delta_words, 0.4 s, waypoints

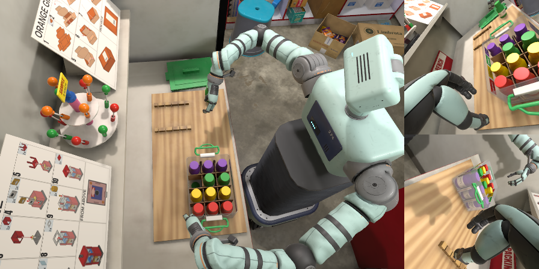R 31 943 603, -39 92 2, 2 3 -100, 40, tips 13 13 105, 17 65 105, 4 66 106. L -9 898 100, 0 100 0, 55 0 -84, 40, tips 12 -13 105, 18 -65 106, 3 -66 105. Base. Camera 1109, 1 90 44, 100 -1 0

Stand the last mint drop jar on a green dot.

R right 19 down 9 away 117 tipnear 1 ccw 15 tipright 5 open 1t500500500i500499500m500500500 L down 1 open 1t500501500i500500500m500500500 B500500500
